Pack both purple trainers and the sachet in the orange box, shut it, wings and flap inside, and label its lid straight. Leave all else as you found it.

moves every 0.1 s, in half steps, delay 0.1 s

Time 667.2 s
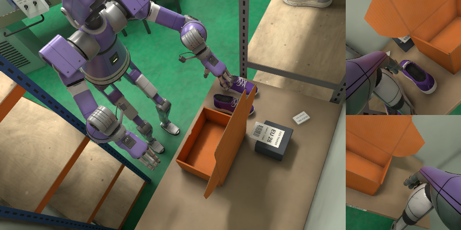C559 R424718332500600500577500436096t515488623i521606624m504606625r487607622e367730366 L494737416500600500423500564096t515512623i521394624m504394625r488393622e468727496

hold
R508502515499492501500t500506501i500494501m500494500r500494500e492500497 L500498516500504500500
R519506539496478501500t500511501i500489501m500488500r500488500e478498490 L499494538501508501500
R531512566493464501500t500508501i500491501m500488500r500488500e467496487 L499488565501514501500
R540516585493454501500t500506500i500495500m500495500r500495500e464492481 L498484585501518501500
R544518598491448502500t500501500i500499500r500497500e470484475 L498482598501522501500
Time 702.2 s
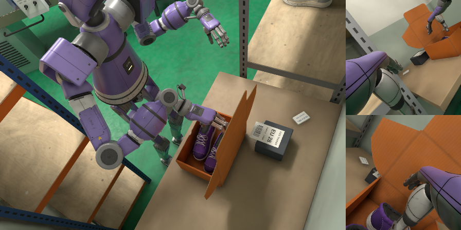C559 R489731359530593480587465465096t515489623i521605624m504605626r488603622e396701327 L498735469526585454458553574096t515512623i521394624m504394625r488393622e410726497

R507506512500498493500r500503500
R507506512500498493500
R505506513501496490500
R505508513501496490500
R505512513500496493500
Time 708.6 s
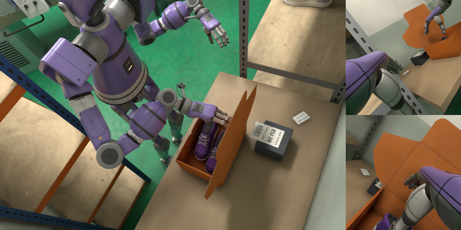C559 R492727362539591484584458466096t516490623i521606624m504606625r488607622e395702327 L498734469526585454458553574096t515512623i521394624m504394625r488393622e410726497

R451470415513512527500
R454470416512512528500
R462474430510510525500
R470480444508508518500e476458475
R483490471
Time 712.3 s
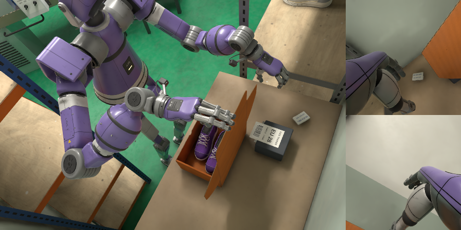C559 R495654325574561471554421471096t516488623i521606624m504606625r488607622e386676311 L546723397511599498416511553058t515490625i521417625m504417625r488416622e474711459

hold
B504500500
B516501500
B532502500
B546503499
B553503499
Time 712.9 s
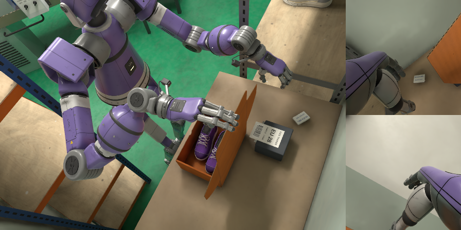C559 R499653323574560471553421471096t516488623i521606624m504606625r488607622e392676308 L550722395512599497416512553058t515490625i521417625m504417625r488416622e479711456

B550502500
B539502500
B522501500
hold
hold
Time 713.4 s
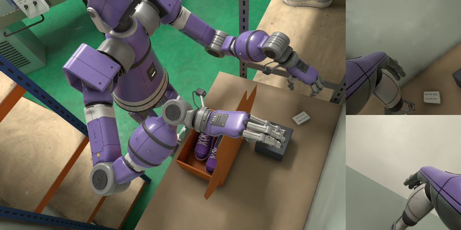C559 R522655312574561471554421471096t516488623i521606624m504606625r488607622e412676298 L573724384511599498416510554058t515490625i521417625m504417625r488416622e499711446

hold
hold
hold
hold
hold
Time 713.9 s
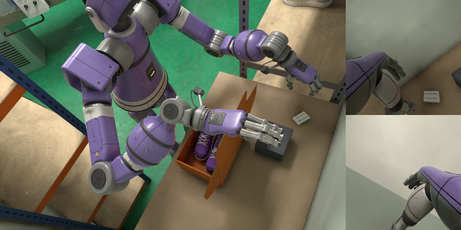C559 R520654313574561471554421471096t516488623i521606624m504606625r488607622e412676299 L571723384511599497416511554058t515490625i521417625m504417625r488416622e499711446

hold
hold
hold
L505520493501506502500t500503500i500497500m500497500r500497500
L508542486503512501500
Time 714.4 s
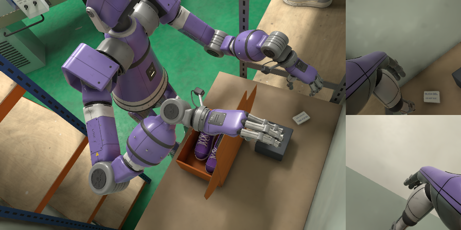C559 R520654313574561471554421471096t516488623i521606624m504606625r488607622e412676299 L571723384511599497416511554058t515490625i521417625m504417625r488416622e499711446

L512564477505516501500
L514572473505518501500
L516578472505522501500
L514578473505522501500e517482497
L513576479505522501500e520480498
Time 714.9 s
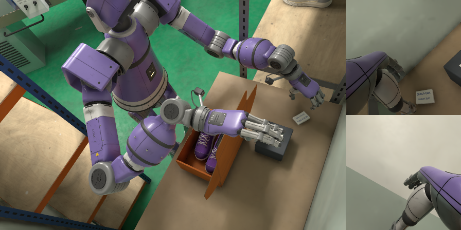C559 R520654313574561471554421471096t516488623i521606624m504606625r488607622e412676299 L574739379509600500425507566064t515493625i521414625m504414625r488413622e500710444

L513572490505522501500
L507568496505524504500
L504560500504524502500
L504548502503518501500
L502540503503510501500
